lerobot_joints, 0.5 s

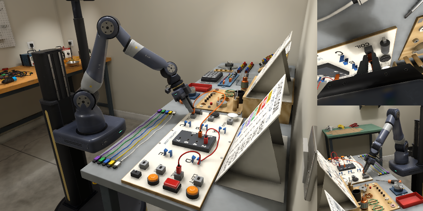R joints -31 31 94 -30 31 54, 537 216 57, 52 0 -85, 0 100 1, 14. Torso joints 440. Base. Camera 924 -781 511, -46 81 -37, 88 48 -6
{"j1.pos": -30.7, "j2.pos": 30.7, "j3.pos": 93.9, "j4.pos": -30.4, "j5.pos": 31.3, "j6.pos": 54.0, "grip.pos": 12, "t1.pos": 439.8, "forward.pos": 0.0, "left.pos": 0.0, "turn_left.pos": 0.0}

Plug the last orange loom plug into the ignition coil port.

{"j1.pos": -30.6, "j2.pos": 31.9, "j3.pos": 94.1, "j4.pos": -31.3, "j5.pos": 30.1, "j6.pos": 55.0, "grip.pos": 0, "t1.pos": 439.3, "forward.pos": 0.0, "left.pos": -0.1, "turn_left.pos": 0.0}
